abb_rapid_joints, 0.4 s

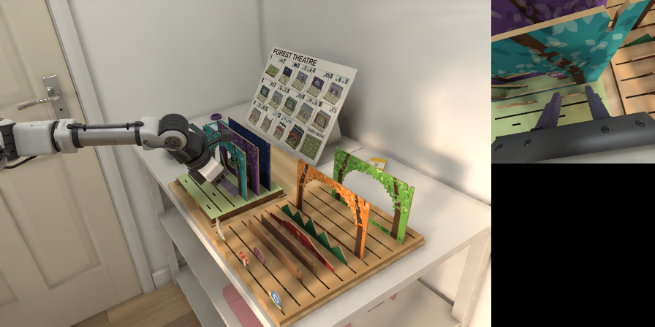R joints -90 80 100 113 -62 -58 -30, 727 235 58, 51 0 -86, 1 -100 0, 43. Torso joints 683. Base. Camera 408 -507 591, 39 77 -50, 86 -50 -9
MoveAbsJ [-90.0,79.6,100.4,113.2,-61.5,-57.7,-30.3], vmax, fine, tool0;
g_MoveTo 43.3;
Set_torso [683.2];
Set_base [0.0,0.0,0.0];

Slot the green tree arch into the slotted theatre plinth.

MoveAbsJ [-92.2,86.5,96.2,120.4,-69.1,-62.0,-26.4], vmax, fine, tool0;
Set_base [0.1,0.2,0.0];
